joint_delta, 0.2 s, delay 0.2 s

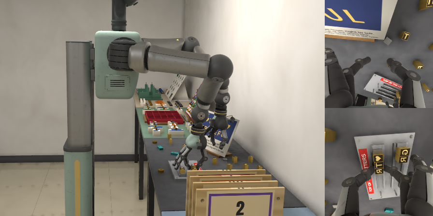R joints 87 20 -121 111 -60 -9 -3, 382 -84 41, -8 1 -100, -100 -1 8, 16, tips 0 -18 145, 23 79 145, 0 16 147, -23 81 144. L joints 97 14 -127 87 -58 9 -83, 538 110 83, -3 5 -100, 40 -91 -6, 38, tips 0 28 145, 23 -101 131, 0 -27 146, -23 -102 129. Torso joints 811. Base. Camera 52 -1687 611, 11 98 -19, 99 -11 2

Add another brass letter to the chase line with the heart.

R513504507514490508510506t500496500i500501500m500504500r500500500 L490685507693483365314501t500500500i500498498m500500500r500500499 T499 B500500500
